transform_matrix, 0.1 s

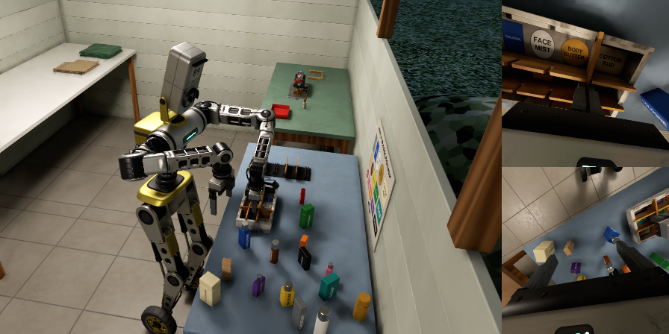R 390 -250 275, 0 0 -100, 0 100 0, 110. L 415 22 55, 0 -1 -100, 25 -97 1, 4. Base. Camera 924 -1293 1189, -32 78 -54, 91 41 5
right matrix: -1.000 0.001 -0.001 0.390 0.001 1.000 0.001 -0.250 0.001 0.001 -1.000 0.275; gripper: 0.110
left matrix: 0.968 0.253 0.001 0.415 0.253 -0.967 -0.010 0.022 -0.002 0.010 -1.000 0.055; gripper: 0.004
base: 0.000 0.000 0.000

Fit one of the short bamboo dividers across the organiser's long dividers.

right matrix: -1.000 0.000 0.000 0.390 0.000 1.000 0.001 -0.250 0.000 0.001 -1.000 0.275
left gripper: 0.014
